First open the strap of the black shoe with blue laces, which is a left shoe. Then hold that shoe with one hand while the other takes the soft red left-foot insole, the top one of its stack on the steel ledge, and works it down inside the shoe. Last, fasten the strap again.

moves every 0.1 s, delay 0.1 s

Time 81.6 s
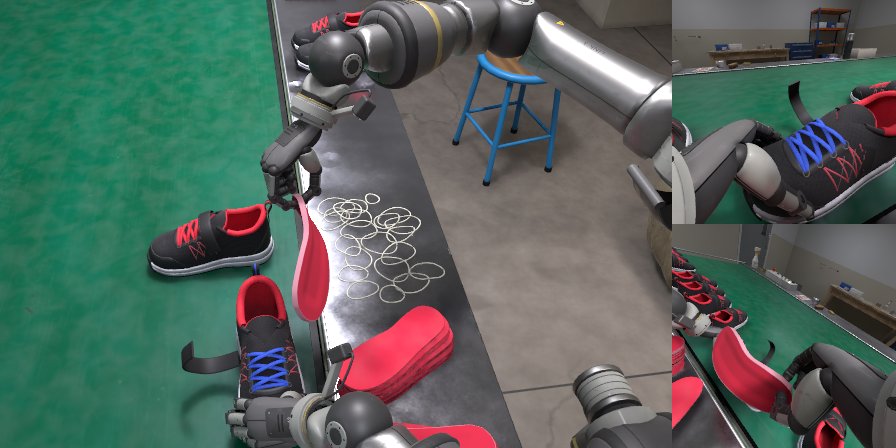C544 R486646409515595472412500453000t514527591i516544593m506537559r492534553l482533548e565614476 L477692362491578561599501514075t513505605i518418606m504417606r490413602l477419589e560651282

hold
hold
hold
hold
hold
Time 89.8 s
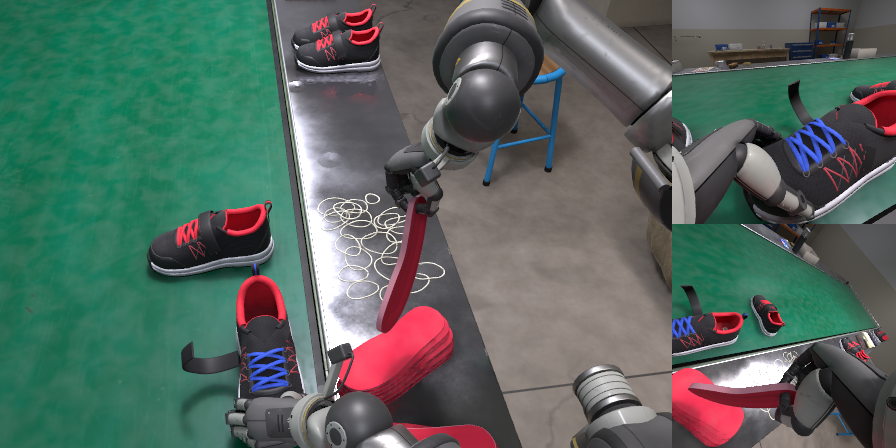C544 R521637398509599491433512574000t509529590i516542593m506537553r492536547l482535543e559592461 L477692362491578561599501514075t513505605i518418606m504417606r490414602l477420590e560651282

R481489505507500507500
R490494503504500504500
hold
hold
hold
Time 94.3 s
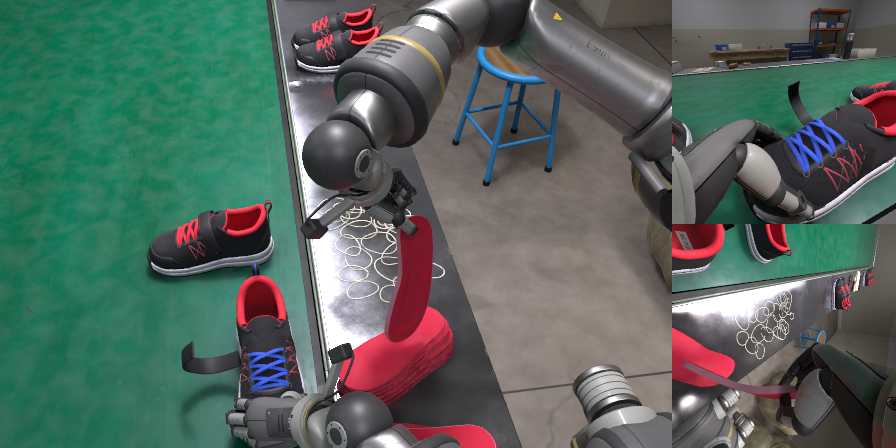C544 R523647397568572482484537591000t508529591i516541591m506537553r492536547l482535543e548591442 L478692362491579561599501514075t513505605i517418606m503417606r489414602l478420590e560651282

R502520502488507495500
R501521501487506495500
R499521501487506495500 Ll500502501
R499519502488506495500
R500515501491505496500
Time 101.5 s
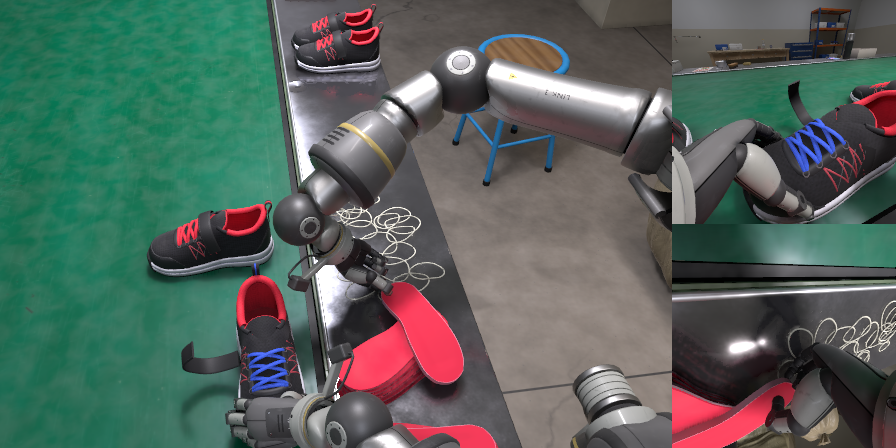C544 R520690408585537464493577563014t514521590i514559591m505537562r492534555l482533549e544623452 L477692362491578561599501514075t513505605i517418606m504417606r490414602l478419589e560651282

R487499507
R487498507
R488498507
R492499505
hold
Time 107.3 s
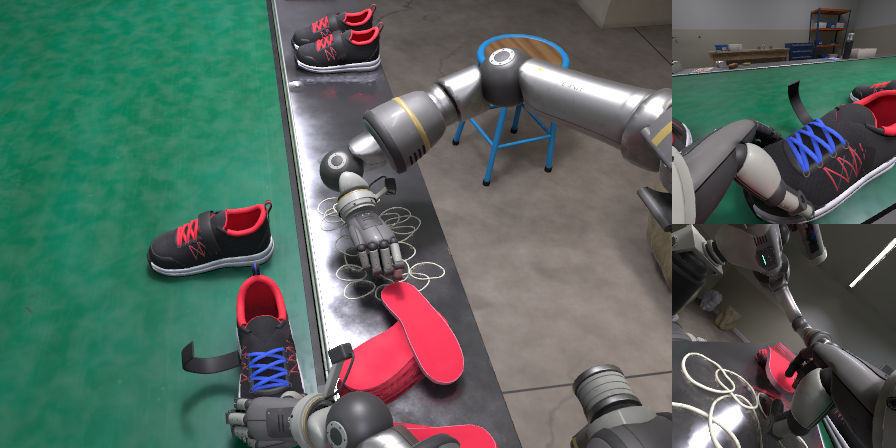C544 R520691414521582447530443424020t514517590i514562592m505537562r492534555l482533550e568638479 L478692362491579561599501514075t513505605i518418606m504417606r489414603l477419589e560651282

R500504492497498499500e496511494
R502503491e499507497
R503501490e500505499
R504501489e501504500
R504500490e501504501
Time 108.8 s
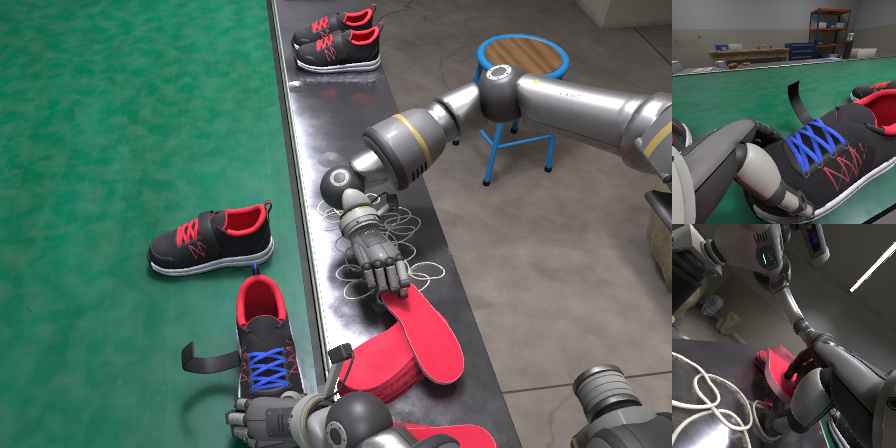C544 R522692407523581446532441426013t514521590i514557592m505537562r492534555l482533550e568645477 L477692362491579561599501514075t513505605i518418606m504417606r489414603l477420590e560651282

R499497500503500501500i500495500
R499497500504500501500t501502500i501495500
R500497501504500501500t501503500i501495500
R500497501503500501500t500504500i501495500 Lr501504501l500499500
R500498500502500501500t500504500i501495500
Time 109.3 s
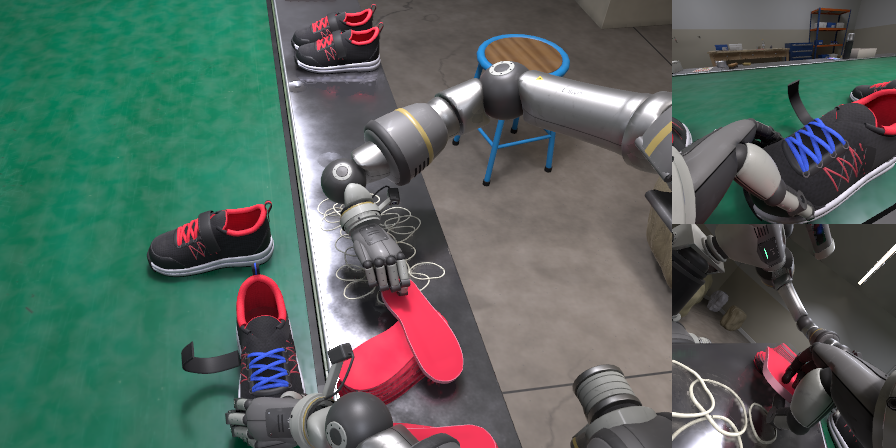C544 R522690407522585451533447422007t515524591i515551592m505537562r492534555l482533550e569644478 L477692362491579561599501514075t513505605i518418606m504417606r489414603l478420590e560651282

R499499500t500504500i501494500 Lt500458498l500501501
Ri500494499 Ll500501500
Rt500503500i500494499
Rt500504500i501494498
Rt500505499i501494497
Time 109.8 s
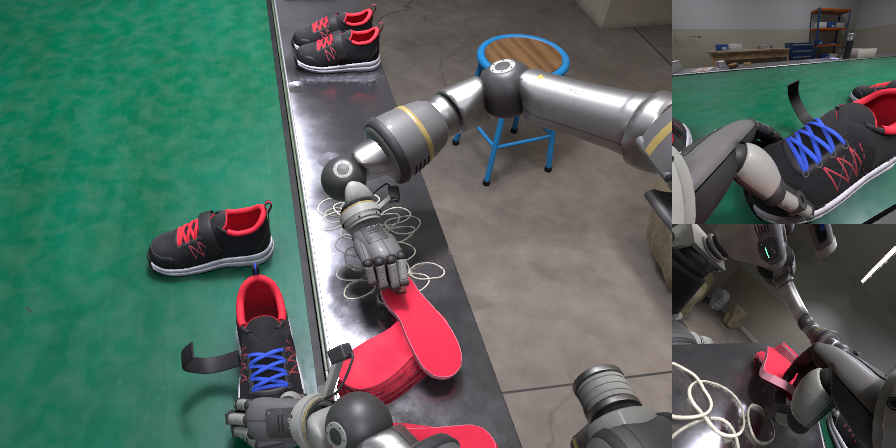C544 R522690407521585452534448421001t515527591i515545593m505537562r492534555l482533550e569643478 L477692362491579561599501514075t513505605i518418606m504417606r490413603l478420590e560651282

Rt500501499i500498498
Rt500505497i501494496m500500499r500500499
Rt501509495i502490493m500500497r500500498l501500498
Rt502512494i503488492r500500497
Rt501511495i502489493m500500497
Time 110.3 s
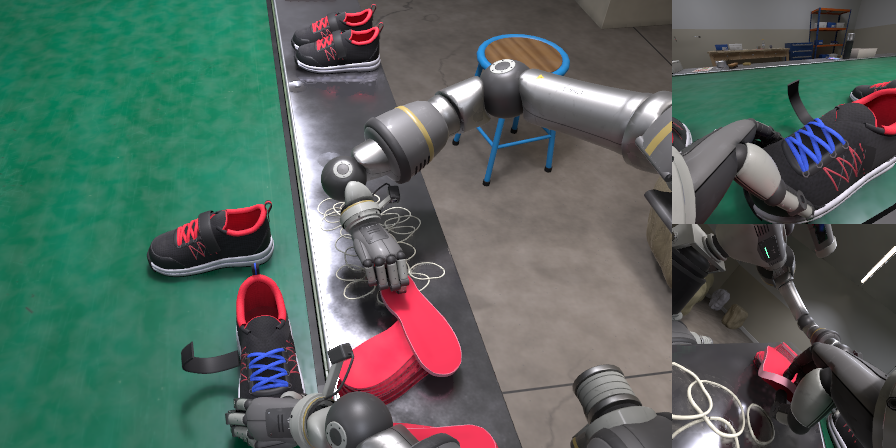C544 R522690407521585452534448422000t515529590i516544592m505537561r492534554l482533549e569643478 L477692362491579561599501514075t513505605i518418606m504417606r490413603l478420590e560651282

Rm500500497r500500498l501500498
Rr500500498
R500498499501500501500m500500497r500500498l500500498
R501493498503500501500r500500498l500500498
R502485497504500502500m500500498r500500498l500500498
R502478495506500502500m500500498r500500498
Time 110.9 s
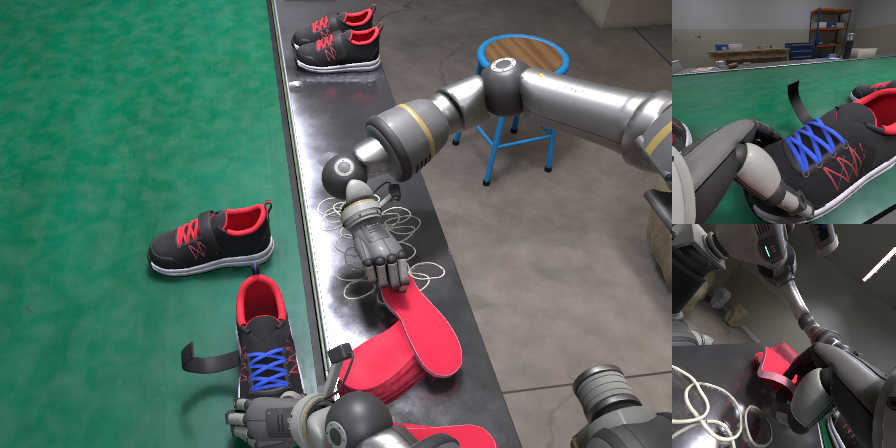C544 R522688407520587454534450420000t515529590i516543592m505537556r492533551l483533546e569642478 L477692362491579561599501514075t513505605i518418606m504417606r490413603l478420589e560651282

R503473492508500503500m500500498r500501498l500501499
R504468489508500504500m500500498l500501499
R504464487508500503500m500500498e498482502
R504464486509500503500r500501499l500501499e495481499 Li499522501l499501501
R502465485509502503500
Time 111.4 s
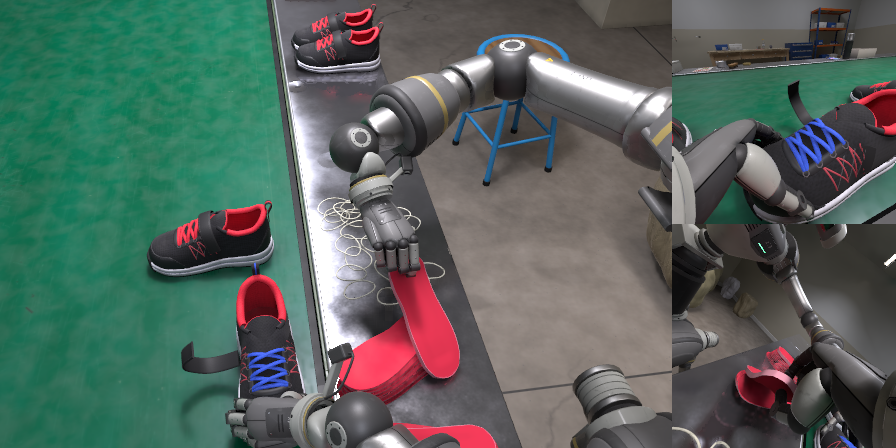C544 R524672402515593467537464414000t515529590i516543592m505538554r492534548l482534544e570635480 L477692362491579561599501514075t513505605i518418606m504417606r490413603l478420589e560651282

R500466485508508503500
R497468485509514502500r499501499l500501499
R494470485509516502500
R491472486509515502500
R485474488508515501500r500501500e489482491
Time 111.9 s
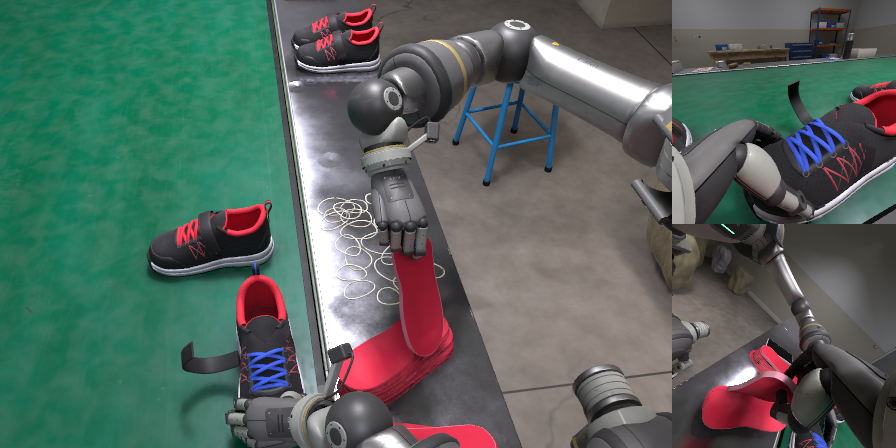C544 R523654394505598482522481404000t514529590i516543591m505538553r491536547l482535542e567626479 L477692362491579561599501514075t513505605i518418606m504417606r490413603l477419589e560651282

R476477491506514501500e486482488
R466480494504513500500
R459483496503512500500
R455484498503512500500
R454485499503512500500e480487476
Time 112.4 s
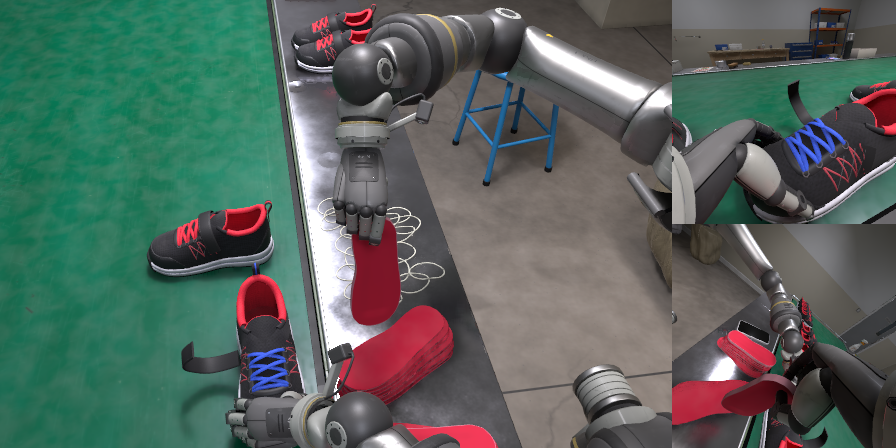C544 R508642390501600492496492400000t514529590i516543591m505538553r492536547l482535542e559618471 L477692362491578561599501514075t513505605i518418606m504417606r490413603l477419589e560651282

R454486498503512500500e481486475
R455485498503512500500e481487472
R454486498503512500500e481487469
R458486499503511500500 Lt501458498r500504501l501501500
R467489499502509500500
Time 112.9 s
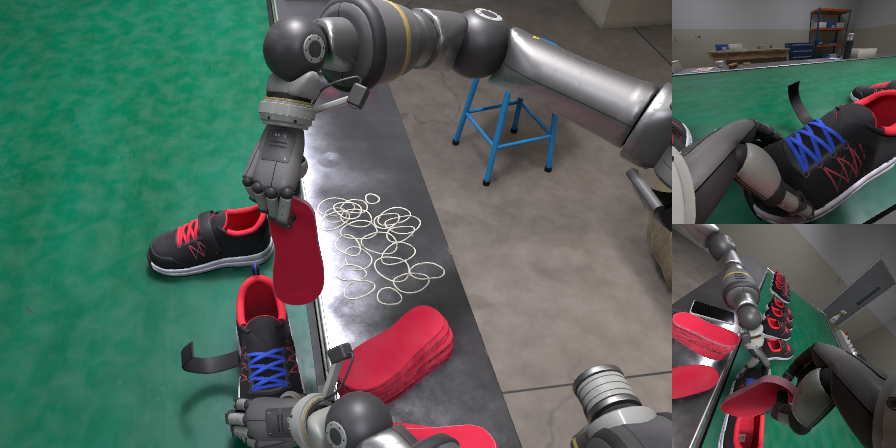C544 R483633389501600497473498404000t513529590i516543591m505538553r492536547l482535542e548611456 L477692362491579561599501514075t513505605i518418606m504417606r490413603l477419589e560651282

R478493499502506501500t503511495 Ll501500500
R490497500501503501500
hold
hold
Ll499502501
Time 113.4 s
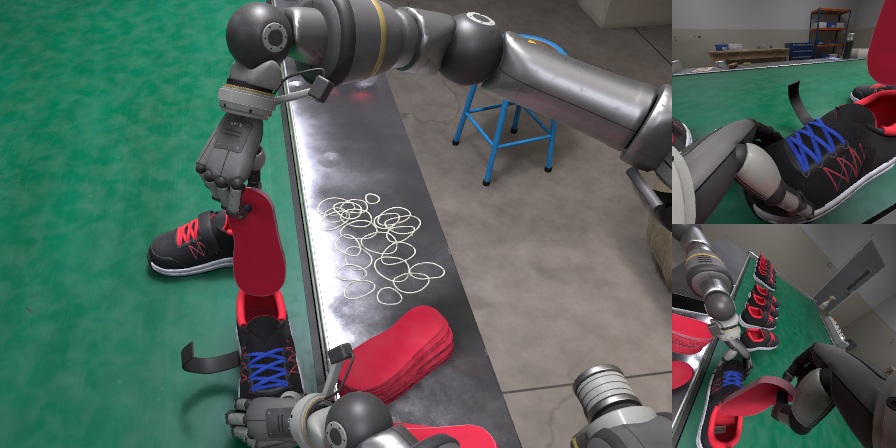C544 R473630389500600500464500407000t513529591i516542591m505538553r492536547l482535542e544609447 L477692362491578561599501514075t513505605i518418606m504417606r489413603l478419589e560651282

hold
hold
hold
hold
hold
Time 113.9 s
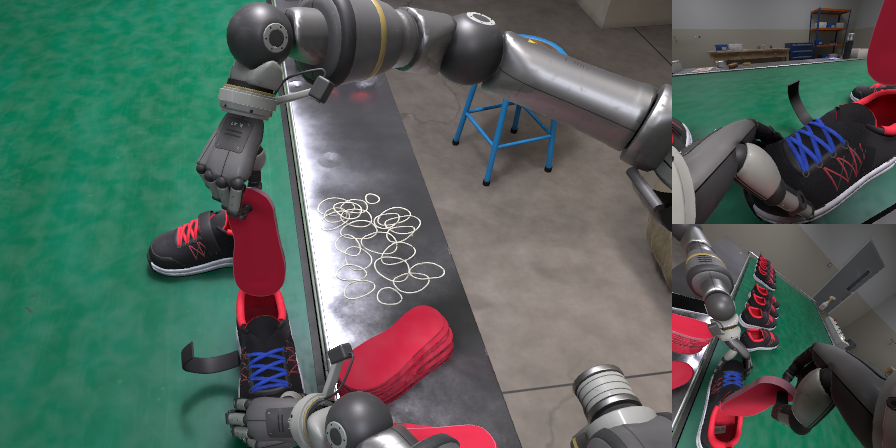C544 R473630389500600500464500407000t513529591i516542591m505538553r492536547l482535542e544609448 L477692362491579561599501514075t513505605i518418606m504417606r489413603l478419589e560651282

hold
hold
hold
hold
hold
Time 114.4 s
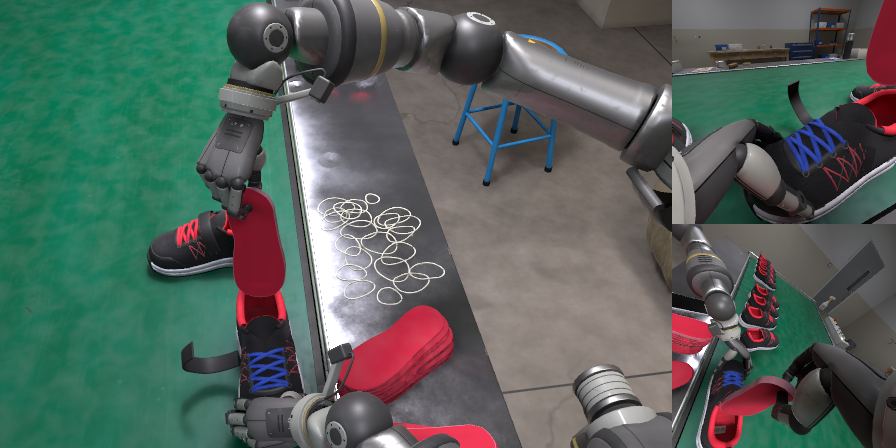C544 R473630389500600500464500407000t513529591i516542591m505538553r492536547l482535542e544609448 L477692362491579561599501514075t513505605i518418606m504417606r489413603l478419589e560651282

hold
hold
R501504502501498501500
R501509504501497503500
R501513504501497503500
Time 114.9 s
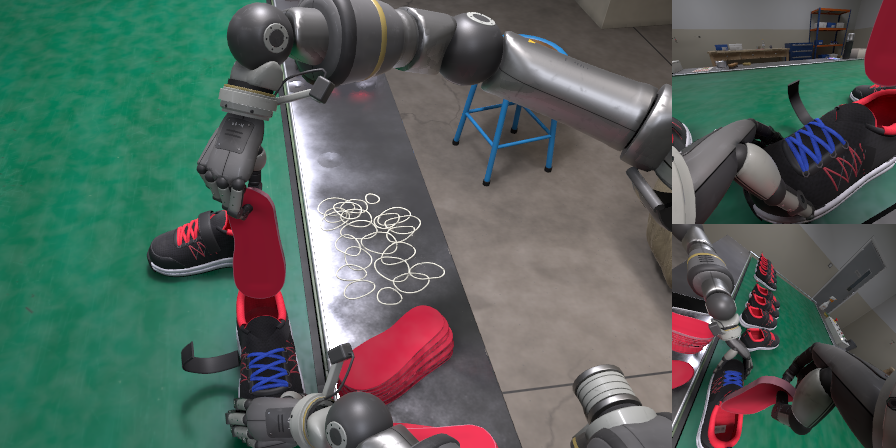C544 R473630389500600500465500406000t513529591i516542591m505538553r492536547l482535542e544609448 L477692362491579561599501514075t513505605i518418606m504417606r489413603l478419589e560651282

R501516503 Li498522501r501503501l501502501
R500516501500499500500
R499515501500499500500
R498514504
R496513507e502503503
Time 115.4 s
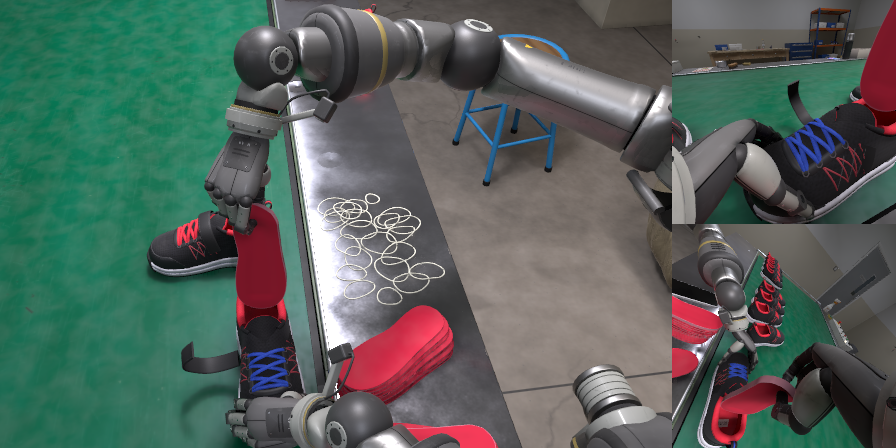C544 R473638391497600501469500405000t513529591i516543591m505538553r492536547l482535542e545613451 L477692362491579561599501514075t513505605i517418606m504417606r490413603l478419589e560651282

R494512510
R493510513
R493511515499500500500
R493511515498500500500
R495512515498500500500
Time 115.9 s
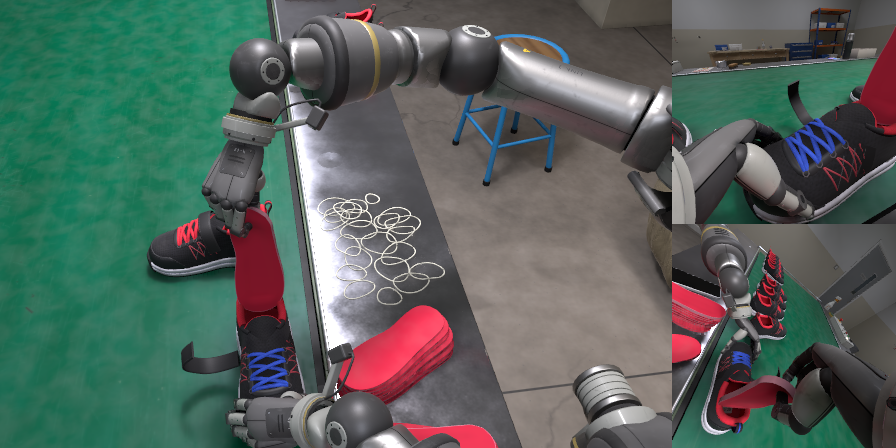C544 R470645397497600500469499405000t513529591i516542591m505538553r492536547l482535542e545616452 L477692362491579561599501514075t513505605i517418606m504417606r490413603l478419589e560651282

R496514514498500500500
R497514513497500499500
R497515512496500499500
R497515511496500499500
R498515509495500499500 Li499522502r500502500l499502501
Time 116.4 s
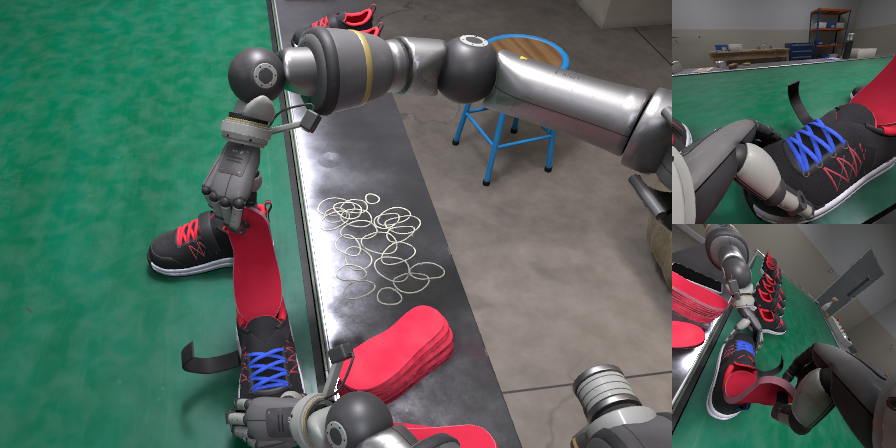C544 R468652404498600495469494405000t513529590i516543591m505538553r492536547l482535542e546621455 L477692362491579561599501514075t513505605i517418606m504417606r490413603l478419589e560651282

R498515508493500499500
R498515508492500499500
R498515508489501498500
R498514507486500497500 Lr501504501
R498511506487500498500t503511495e500511500
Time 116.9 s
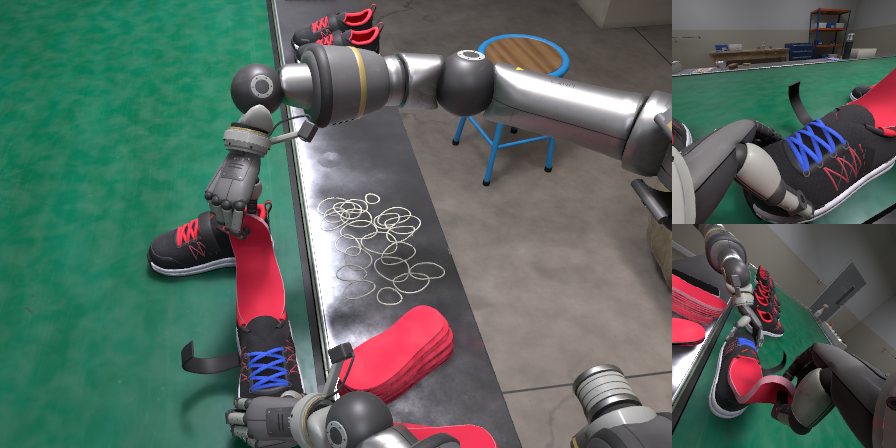C544 R467660408500598480468481407000t513529590i516543591m505538553r492536547l482535542e547629457 L478692362491579561599501514075t513505605i517417606m503417606r489413603l478419589e560651282

R499508503490500498500
R500504501495500499500
hold
hold
hold
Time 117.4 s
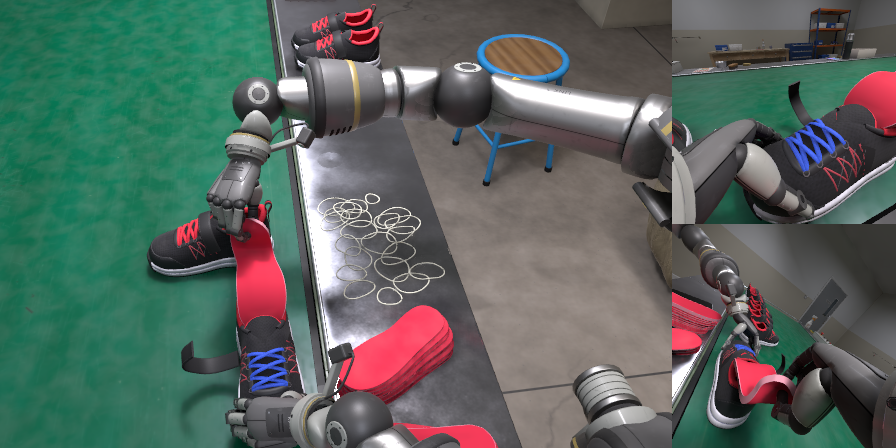C544 R467663410503594466468469411000t513529590i516543591m505538553r492536547l482535542e547633456 L477692362491579561599501514075t513505605i517417606m503417606r490413603l478419589e560651282

hold
hold
hold
R499501499
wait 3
R499500503496500499500
R497500506491500498500
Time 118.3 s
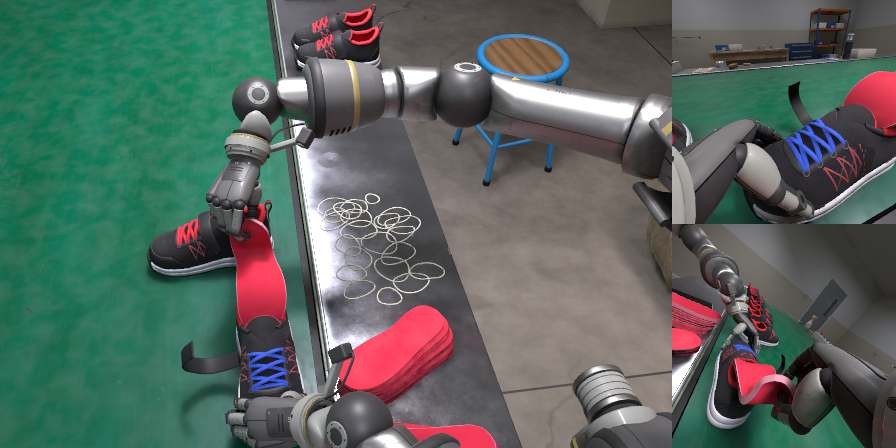C544 R467663409503594466468469411000t513529590i516543591m505538553r492536547l482535542e547632456 L477692362491579561599501514075t513505605i517417606m503417606r490413603l478419589e560651282

R497501507490500498500
R497502506490500499500
R497501506490500499500
R498502506491500498500
R499502504
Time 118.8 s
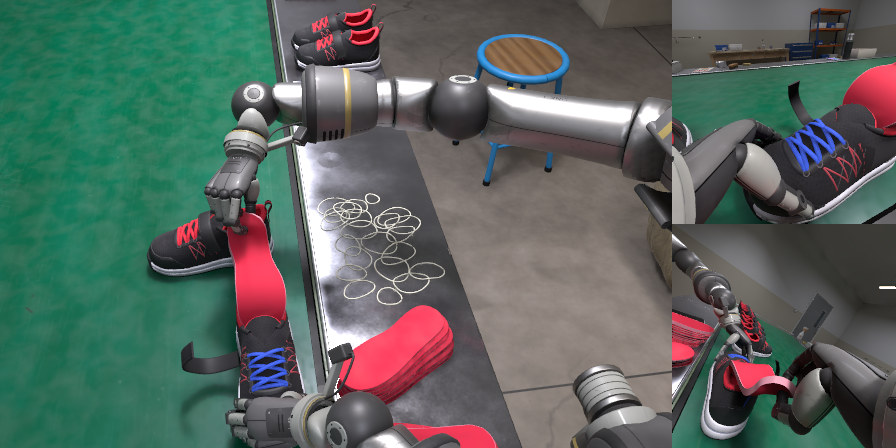C544 R465663412506586450466454418000t513529590i516543592m505538553r492536547l482535542e545636452 L477692362491579561599501514075t513505605i517417606m503417606r490413603l478419589e560651282

R499501501 Lt500458498i500523501r500503500l500503501
hold
hold
Li499522501r500504501l500501500
Rt502503500i500499499m500500502r500500501l500500501
R499500500t501488506i498516504m500500505r500499502l501499503
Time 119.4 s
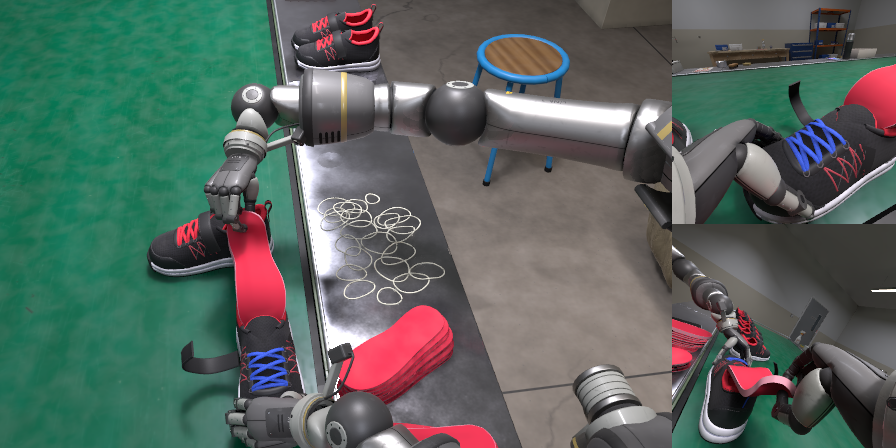C544 R465663413507584446466451420000t513529590i516543592m505538553r492536547l482535542e544637451 L477692362491579561599501514075t513505605i518418606m504417606r489413602l478420589e560651282

Rt500478505i497527504m500499509r500498507l501498506
R499501500t499479503i497525503r500499504l500499504
Ri498517500
Rt499494499r500500502l500500501
R499500500i500503500l500500501
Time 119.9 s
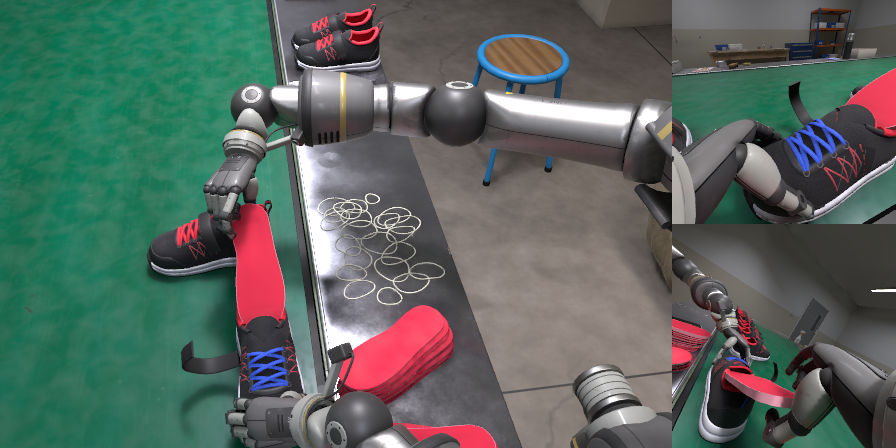C544 R465663413507584446466451420033t513508595i513570596m505537562r492535552l482534547e544637450 L477692362491578561599501514075t513505605i517418606m504417606r489413603l478419589e560651282

Rt500499500l500500501
R499501500r500500501l500500501
R498501501
Rr500499501
R499500500
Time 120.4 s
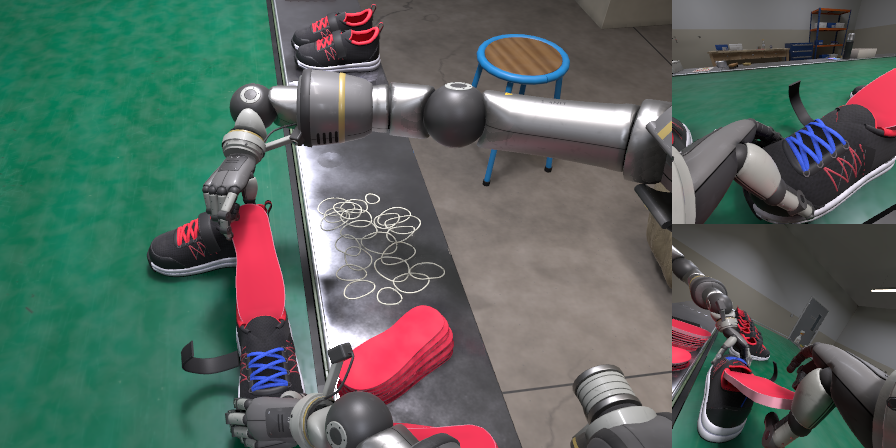C544 R464663414507584446466451420037t512505595i513573596m505537562r492535554l482534549e543636449 L477692362491578561599501514075t513505605i517418606m504417606r489413603l478419589e560651282

Rl501500501
R498501500
hold
Rl500499500
R499500501
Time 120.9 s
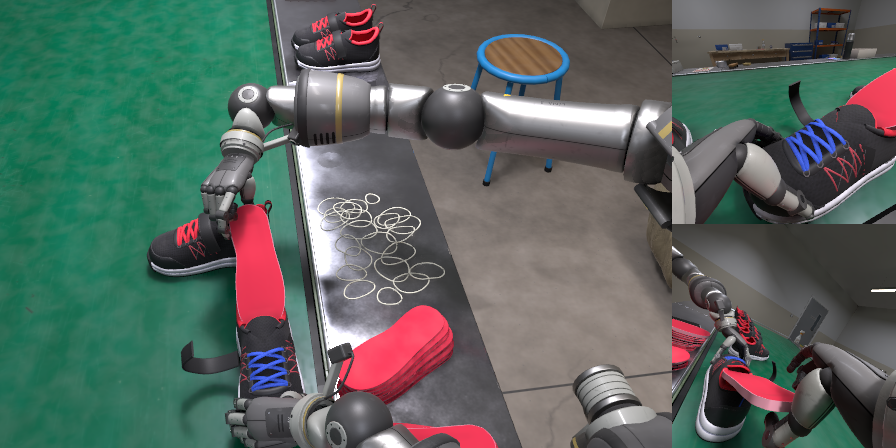C544 R464663414507584446466451420037t512505595i513573596m505537562r492534555l482534550e543636447 L477692362491578561599501514075t513505605i517418606m504417606r489413603l478419589e560651282

hold
R498501500
hold
hold
R499500500
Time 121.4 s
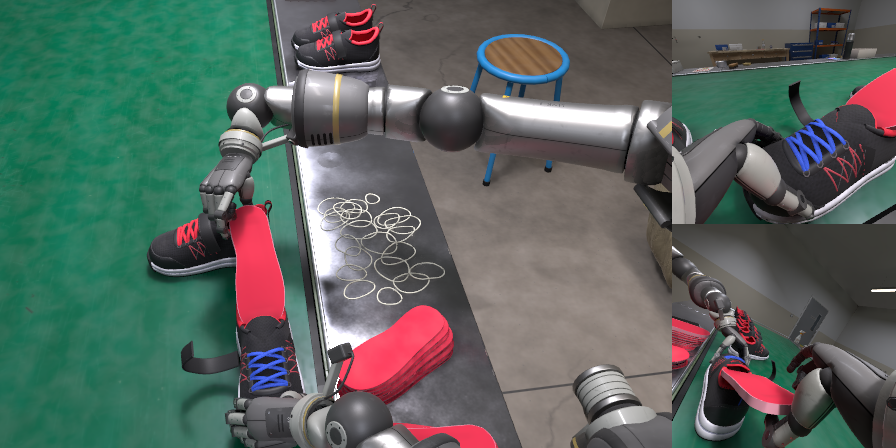C544 R463664414507584446466451420037t512505595i513573596m505537562r492534555l482533550e542635445 L477692362491578561599501514075t513505605i517418606m504417606r489413603l478419589e560651282

hold
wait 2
Lt499458498r501504501l501502501
hold
R499500501
hold
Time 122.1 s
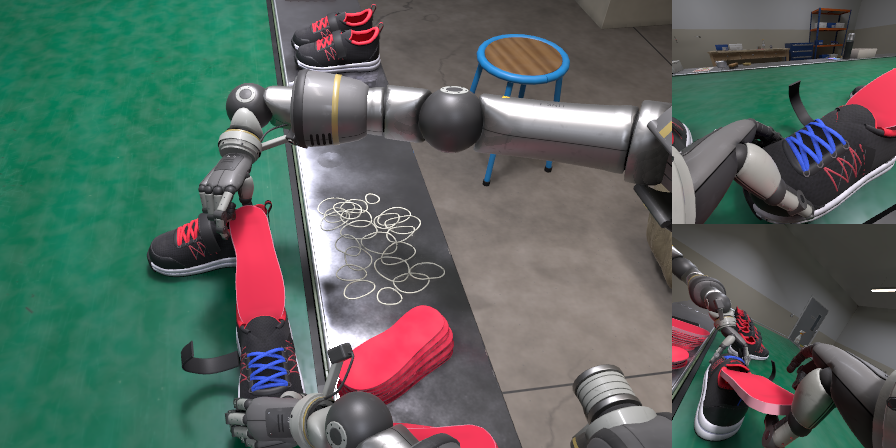C544 R463664414507584446466451420037t512505595i513573596m505537562r492534555l482533550e541635444 L477692362491578561599501514075t513505605i517418606m504417606r490413603l478419589e560651282

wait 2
Ri500500501m500500501
Rt501497504i501504505m499501510
Rt501491508i503510508m499512529
Rt501487508i506513507m499531539
Rt502489505i506508504m501548531
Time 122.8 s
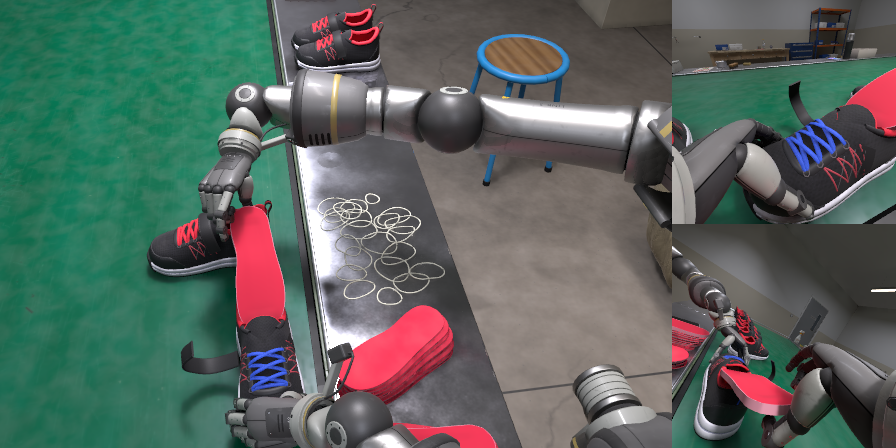C544 R463663414507584446466451420044t513502599i514579601m504538575r492534555l482533550e541635444 L477692362491578561599501514075t513505605i517418606m504417606r490413603l478419589e560651282

Rt500494501m501536515
Rt499497500i502501500m501523502
Rm500511499
Rm500506499 Lr500503501l499503501
hold
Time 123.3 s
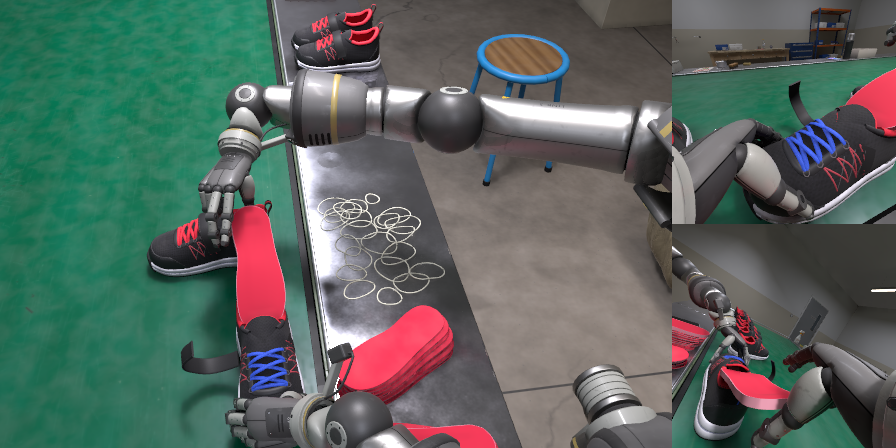C544 R463663414507584446466451420080t513490603i520588605m505587606r492534555l482533550e541635444 L477692362491578561599501514075t513505605i517418606m504417606r490413603l478419589e560651282

Ri499509496m498511498
Ri500507497m498515495
Ri500506497m499515495
Ri501506497m500512495
Rm500508497
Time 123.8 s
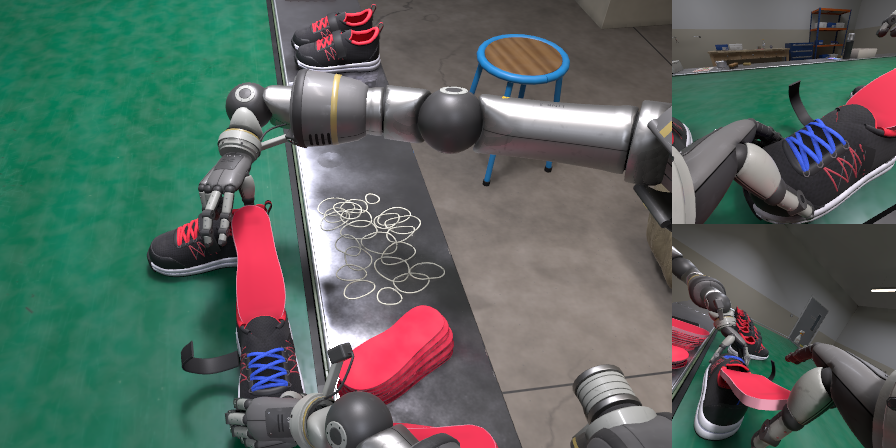C544 R463663414507584446466451420080t513489603i520594602m503605601r492534555l482533550e541635444 L477692362491578561599501514075t513505605i517418606m504417606r489413603l477420589e560651282

Ri501506496m500507497
Ri501506496m500505498
Ri500506496m500505498
Lm499510500l501502501
Ri500506496
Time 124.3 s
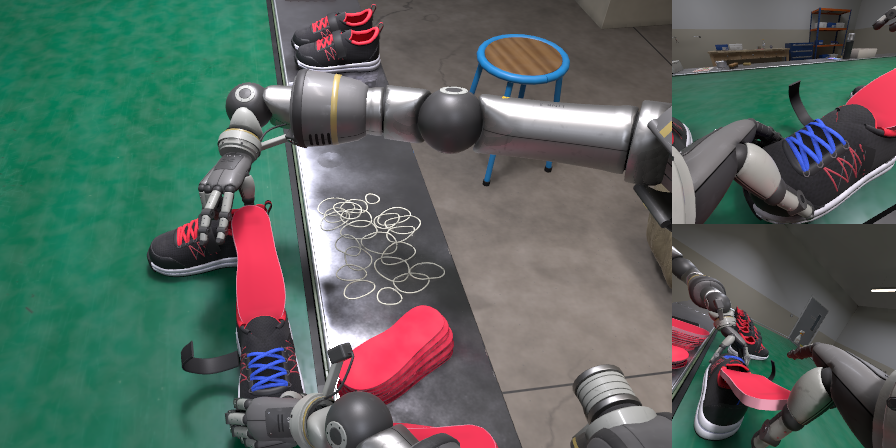C544 R463663414507584446466451420080t513489603i520602598m504615597r492534555l482533550e541635444 L477692362491578561599501514075t513505605i517418606m504417606r489413603l477420589e560651282

Ri501506496
Ri501506496
Ri501505496
R500501500i501505495
R500502501503500500500i500505495
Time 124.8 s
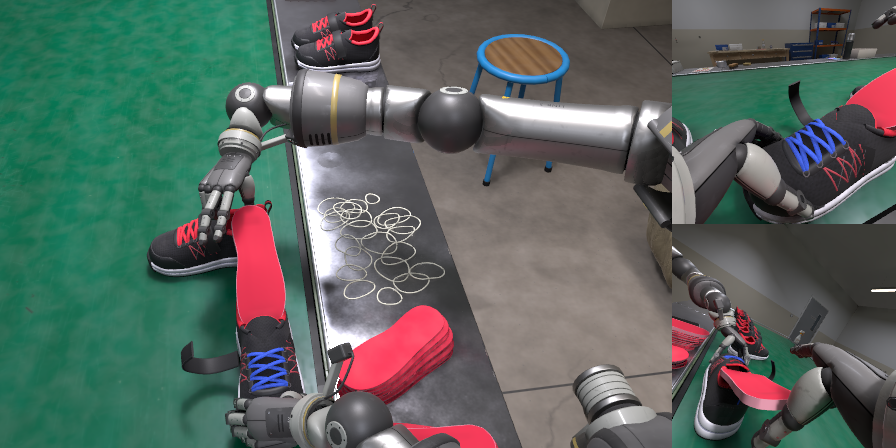C544 R463663414507584446466451420080t513489603i521608594m503616596r492534555l482533550e541635444 L477692362491579561599501514075t513505605i517418606m503417606r489413603l478419589e560651282

R499504502506500501500
R499504503507500501500i500505495
R499504503507500501500i501505495
R499504504507500502500i501505495
R499504504508500502500i501505495
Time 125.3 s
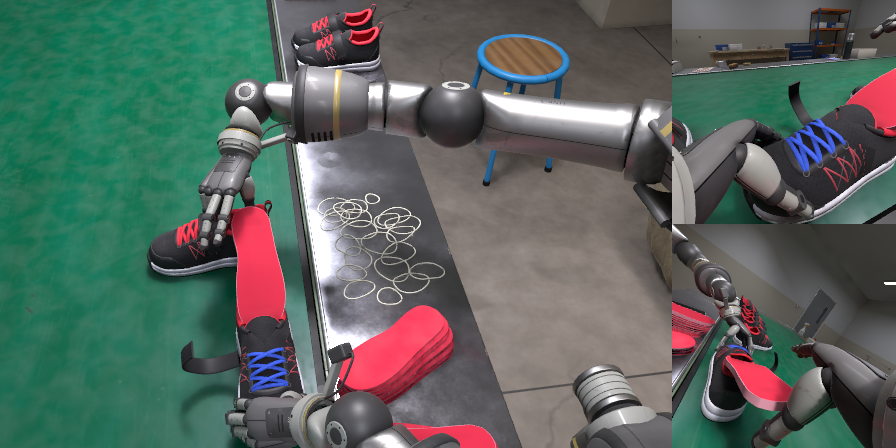C544 R463665416505590456467460415080t513489603i521612591m504616596r492534555l482533550e542634446 L477692362491578561599501514075t513505605i517418606m503417606r489413603l478419589e560651282

R500504505509500501500i501505495
R500503504509500501500i500505495
R500502505509500502500i500505495
R501501505509501502500i500505495
R501501505509504501500i501504495
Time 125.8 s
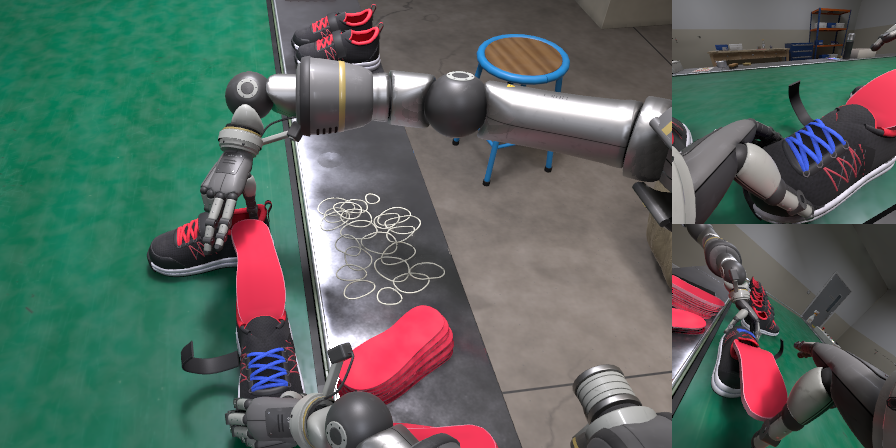C544 R463667419502596472468474409080t513489603i522617586m503616596r492534555l482533550e544632450 L477692362491578561599501514075t513505605i517418606m503417606r489413603l478419589e560651282

R500500505508505501500
hold
R499500500501501500500i500503497
hold
hold
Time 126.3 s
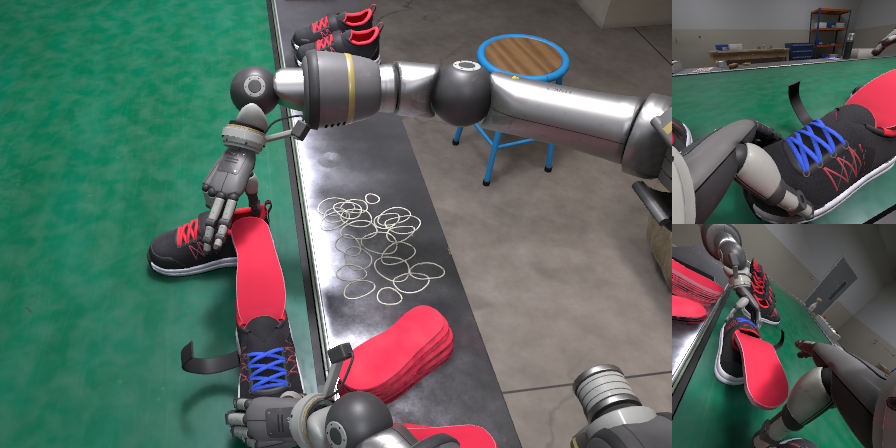C544 R463667421499598481463482409080t513489603i522619584m503616596r492534555l482533550e546631455 L477692362491578561599501514075t513505605i517418606m503417606r489413603l478419589e560651282

Ri500501499
hold
R500499500
R500494500500502500500
R501487500500503500500i500499500
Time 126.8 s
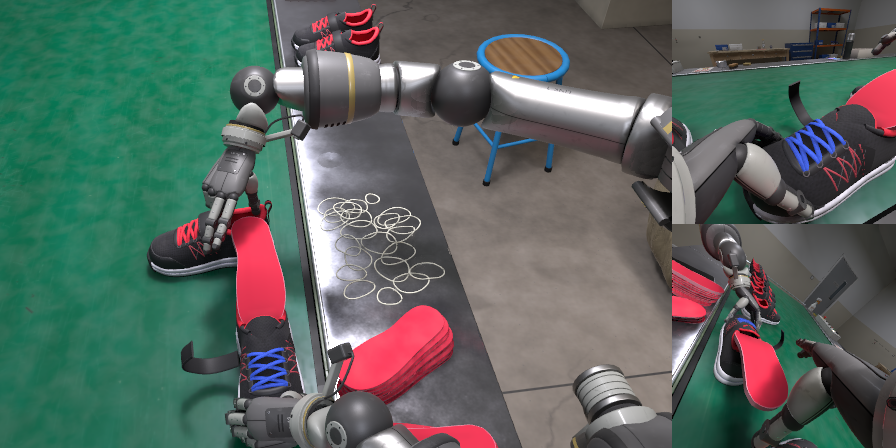C544 R463667421499598481463482409080t513489603i522620582m504616596r492534555l482533550e546631455 L477692362491579561599501514075t513505605i517418606m503417606r489413603l478419589e560651282

R503480500500505500500
R504476498500507499500i500499501
R508477495503512497500e511484517
R512481490506516493500e513480517
R518485484509521489500
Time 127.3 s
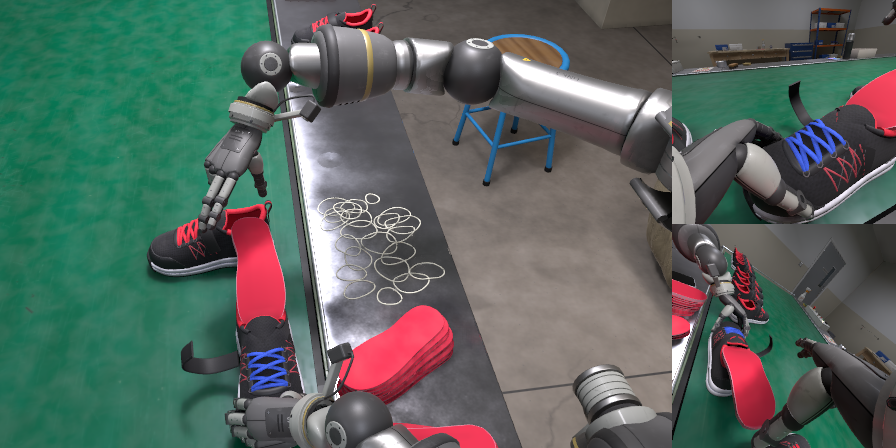C544 R466655419500599484448486416080t513489603i522619583m503616596r492534555l482533550e551626462 L477692362491579561599501514075t513505605i517418606m503417606r489413603l478419589e560651282

R522489480511525487500
R524490479511527486500
R524491479511527486500 Lt500459498m501511500r501502500l499503501
R523491478511527486500
R522491478511527486500e492477484
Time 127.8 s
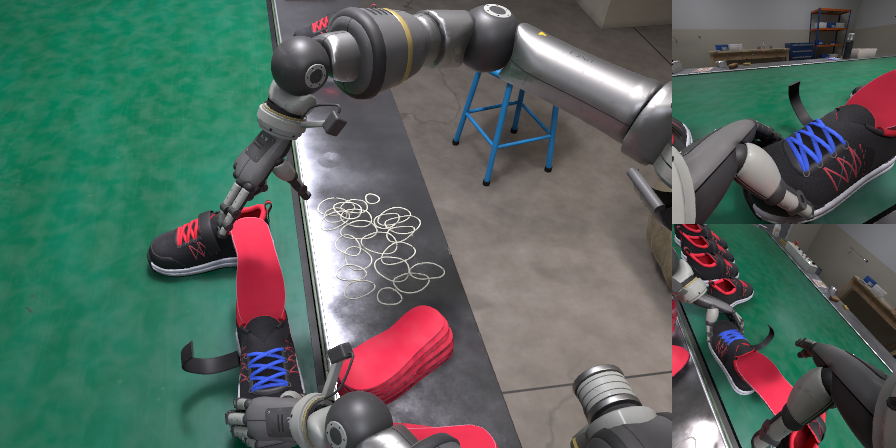C544 R479649409520598500415518450080t513489603i522619583m503616596r492534555l482533550e554614465 L477692362491579561599501514075t513505605i517418606m503417606r490413603l477419589e560651282

R520492478511526485500e489477478
R515494478510527486500 Lr500504501l501503501
R507497481506528487500
R500500484501529488500
R495503486499530489500
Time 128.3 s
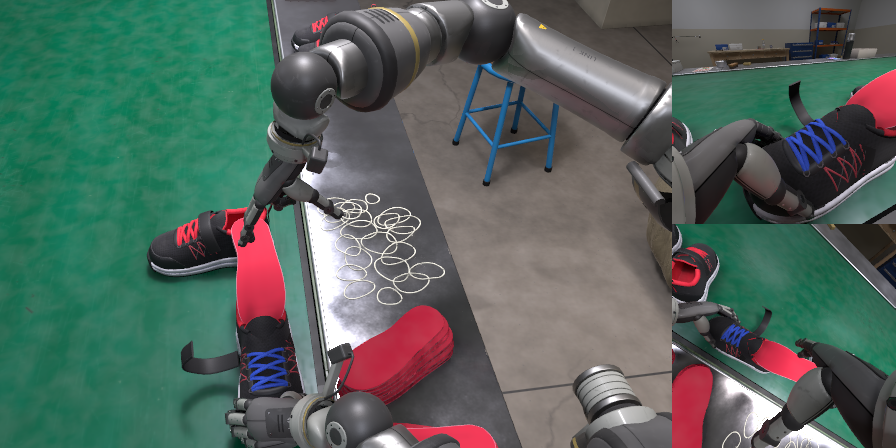C544 R488645398545589498411545501080t513489603i522619583m503616596r492534555l482533550e548604454 L477692362491578561599501514075t513505605i518418606m504417606r490413603l477420589e560651282

R492505485499530490500e489498477
R490505484498530491500e490499477
R489504485498531491500e490502477
R489506486498531490500e490504476
R489507487498530490500
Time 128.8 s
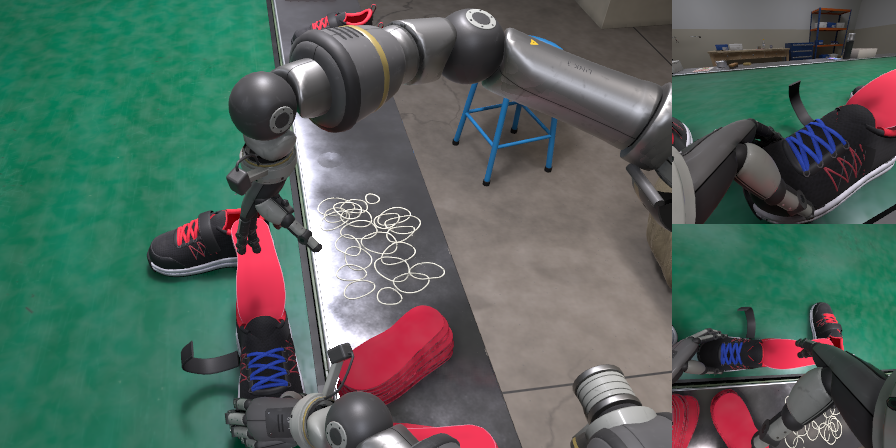C544 R484647388551579465436562546080t513489603i522619583m503616596r492534555l482533550e542604441 L477692362491579561599501514075t513505605i518418606m504417606r490413603l477420589e560651282

R488507490497530491500
R486508494496530492500
R485510496496530492500 Li498522501m499511500l502503501
R485509497496529493500
R488507499496523495500
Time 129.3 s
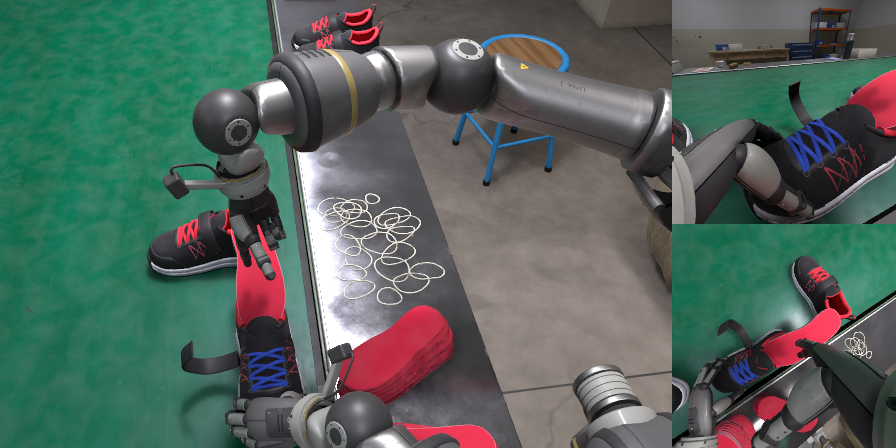C544 R476651383534568435482573566080t513489603i522619583m503616596r492534555l482533550e538609431 L477692362491578561599501514075t513505605i517418606m503417606r489413603l477420589e560651282

R492506499497516497500
R495503499499508498500
hold
R500500500500500500500
hold
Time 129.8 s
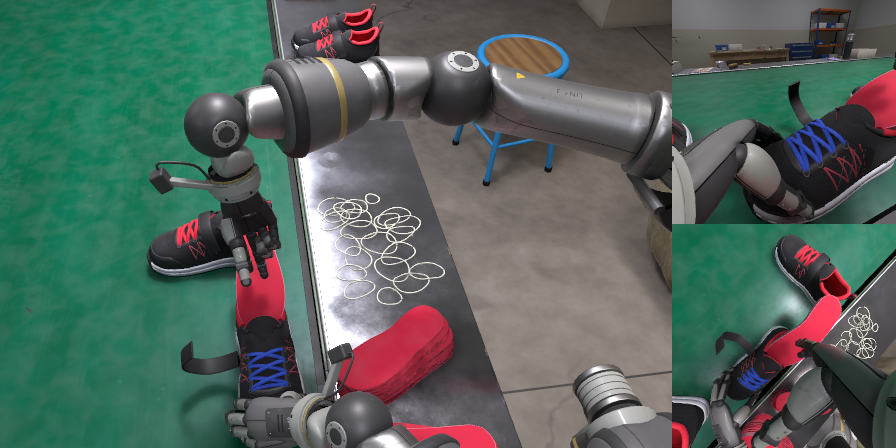C544 R472653382523564427499576565080t513489603i522619583m504616596r492534555l482533550e537612429 L477692362491578561599501514075t513505605i517418606m503417606r489413603l478420589e560651282

hold
R499505499
R500510498500500499500
R500515497500500498500
R500518497500499498500e498506494
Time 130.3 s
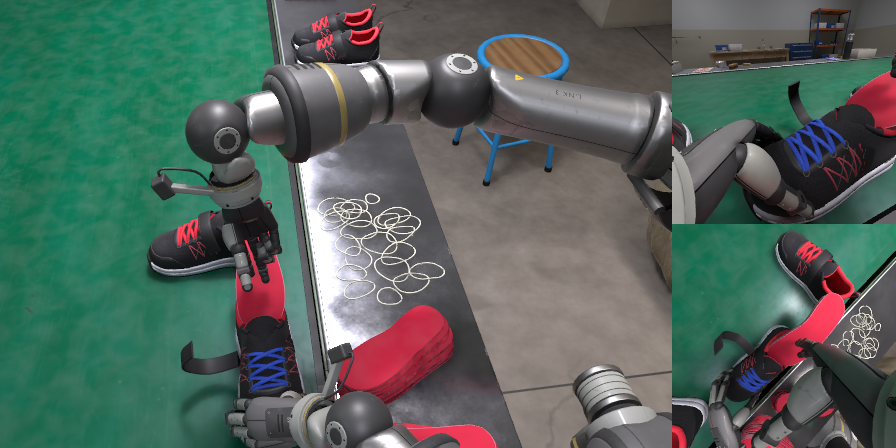C544 R473656382524564427500576565080t513489603i522619583m503616596r492534555l482533550e537613429 L477692362491579561599501514075t513505605i517418606m503417606r489413603l478420589e560651282

R500518497500499498500
R500516497
R500516498
R500515498 Lt498459498m501510500r501503500l500503502
R499515499
